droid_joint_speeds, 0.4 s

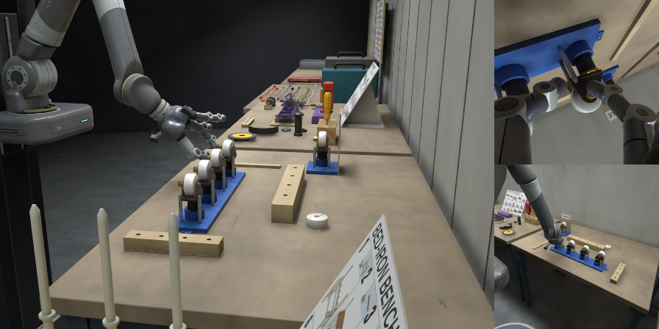R joints -5 26 -14 134 103 48 144, 599 71 97, 60 45 -66, -15 87 46, 25, tips 0 -25 176, 30 125 157, 0 23 178, -30 121 160. Torso joints 768. Base. Camera 1143 -1265 443, -30 92 -26, 95 31 -1

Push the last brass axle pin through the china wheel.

[0.00, 0.00, 0.00, -0.01, 0.00, 0.00, 0.01, 0.85, 0.000, 0.000, 0.000, 0.000, 0.000, 0.000, 0.000, 0.000, 0.000, 0.000, 0.000, 0.000, 0.000, 0.001, 0.000, -0.001]
